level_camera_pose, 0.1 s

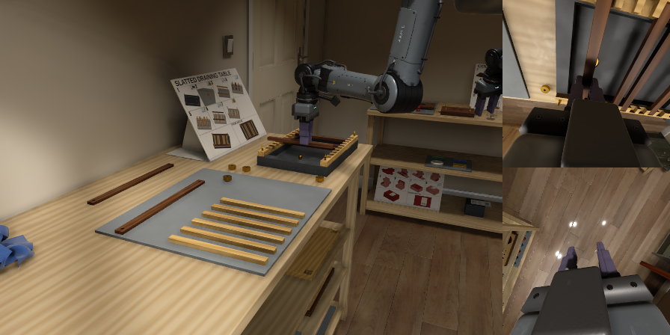R 857 325 1602, 9 94 34, 96 -18 22, 40. L 177 379 1378, 0 100 -1, 46 1 89, 16. Base. Camera 469, 0 32 95, 100 0 0
R714581650509594534596482522040 L544595594500600499546501589016 B500500500

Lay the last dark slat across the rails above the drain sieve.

L545598596500600500546500589011
